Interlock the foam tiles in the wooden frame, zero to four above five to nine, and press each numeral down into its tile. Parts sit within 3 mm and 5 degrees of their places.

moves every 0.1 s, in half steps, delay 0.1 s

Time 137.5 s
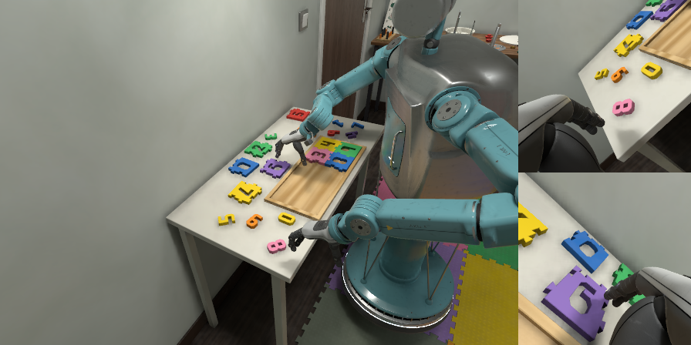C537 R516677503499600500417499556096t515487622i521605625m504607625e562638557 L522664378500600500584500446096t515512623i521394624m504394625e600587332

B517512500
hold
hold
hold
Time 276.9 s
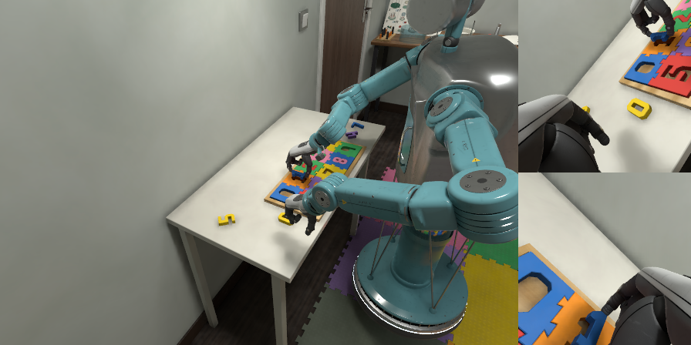C537 R525677483499600501416498555032t516515625i515580626m506544572e581634534 L517664404500600500568500426027t515482624i516424626m506456574e580587339

R500514500496498502500e499498510
R500518500496498502500e498494511
R499518501e496494507
R500516500
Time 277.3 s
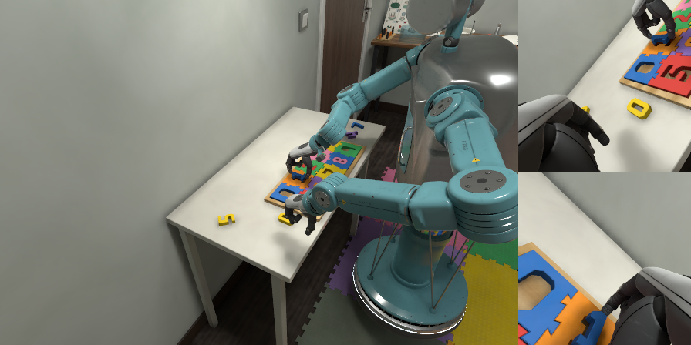C537 R525680483498600499416498554032t516515625i515580626m506544572e581633535 L517664404500600500568500426027t515482624i516424626m506456574e580587339

R500512500
hold
hold
Ri500498500
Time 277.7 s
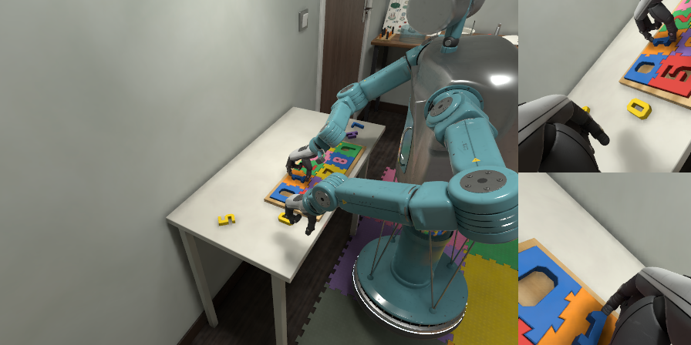C537 R524682483498600499416499554032t516515625i515580626m506544572e581633535 L517663404500600500568500426027t515482624i516424626m506456574e580587339

hold
hold
Rt500501500i500499500
Rt500499500i500501500
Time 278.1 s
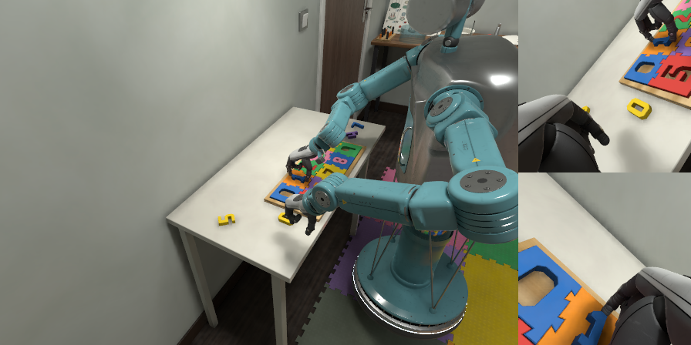C537 R524682483498600499416499554032t516515625i514580626m506544572e581633535 L517664404500600500568500426027t515482624i516424626m506456574e580587339

Rt500498500i500502500
Rt500497500i500503500
Rt500496500i500503500
Rt500494500i500505500
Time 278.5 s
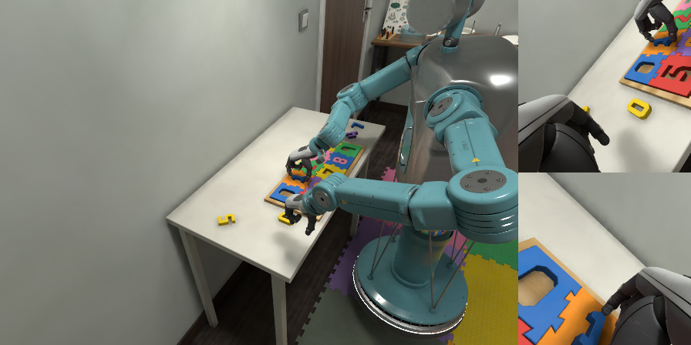C537 R524682483498600499416499554034t516513625i514582626m506544572e581633535 L517664404500600500568500426027t515482624i516424626m506456574e580588339

Rt500493500m500500501
Rt500493500i501502500m500500502
Rt499495500
hold
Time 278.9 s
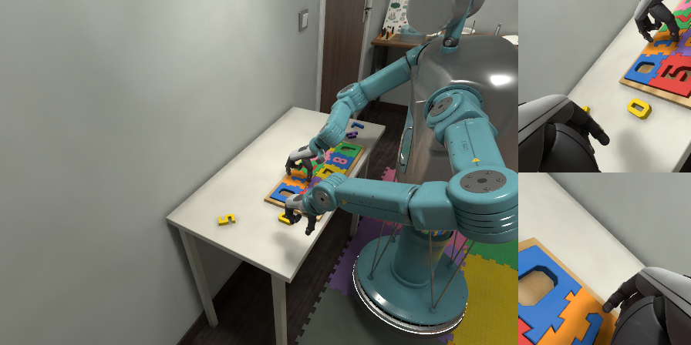C537 R525682483498600499416499554042t516507625i515586626m506543573e581633535 L517664404500600500568500426027t515482624i516424626m506456574e580588339

Rt500501500i500501500
Rt500509500i500494500m500500499
Rt501517499i501487499m500500497
Rt501517499i501486499
Ri501489499m500500497
